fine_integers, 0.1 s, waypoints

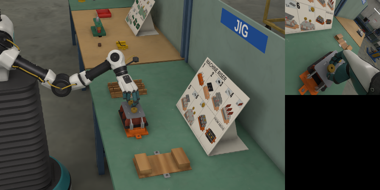R 603 -408 101, -1 1 -100, 35 -94 -1, 30, tips 15 24 124, 24 69 125, 6 69 125, -10 42 57, -22 41 52. Base. Camera 267 -1795 960, 24 83 -50, 96 -27 1
60265,-40752,10122,-30815,-5551,142,3021,1511,2404,12448,2401,6945,12547,605,6904,12507,-986,4207,5685,-2213,4149,5204,0,0,0

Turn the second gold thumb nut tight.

60288,-40772,10207,-29704,-9959,15,3039,1496,2470,12437,2390,6993,12558,604,6950,12523,-992,4148,6145,-2153,4046,5528,2,8,6
